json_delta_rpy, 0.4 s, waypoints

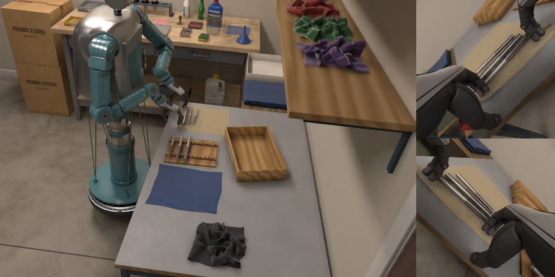R 336 -74 819, 2 0 -100, 100 7 2, 50, tips 15 14 124, 21 80 125, 4 80 126. L 332 100 818, 1 0 -100, -100 7 -1, 50, tips 15 -14 124, 21 -80 125, 4 -79 125. Base. Camera 683 -1730 1960, -7 80 -59, 99 13 6

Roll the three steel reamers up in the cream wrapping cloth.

{"right": {"position": {"x": 9.1, "y": 0.8, "z": -0.1}, "thumb": {"thumb_x": 0.1, "thumb_y": 0.0, "thumb_z": 0.0}, "index": {"index_x": -0.2, "index_y": 0.1, "index_z": -0.3}, "middle": {"middle_x": 0.0, "middle_y": 0.1, "middle_z": 0.0}}, "left": {"position": {"x": 11.1, "y": 0.0, "z": 0.1}, "thumb": {"thumb_x": 0.2, "thumb_y": 0.2, "thumb_z": 0.0}, "index": {"index_x": 0.8, "index_y": -0.6, "index_z": 0.5}, "middle": {"middle_x": -0.5, "middle_y": -1.0, "middle_z": 0.6}}, "base": {"forward": 0.0, "left": -0.2, "turn_left": 0.0}}
